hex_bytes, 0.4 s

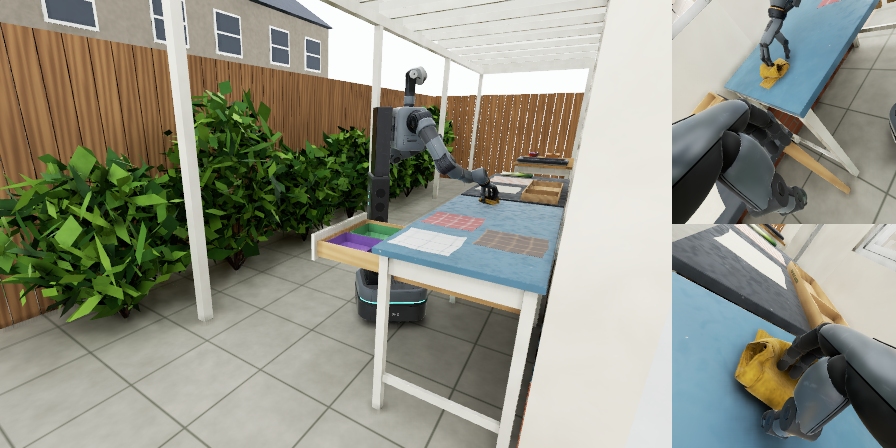R 941 467 2122, 17 98 13, 79 -21 57, 50, tips 17 14 123, 27 80 125, 6 80 124, -16 80 121. L 790 353 2571, -2 100 -1, -47 0 88, 52, tips 17 -13 124, 27 -81 125, 6 -81 124, -16 -81 121. Base. Camera 1297, 0 29 96, 100 -1 0

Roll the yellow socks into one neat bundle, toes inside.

7FD7F487F7FE80680D9587FF8428008017BF8008007CC8007FA7B4800800800800800800800750800800800800800800800800800800800800800800800
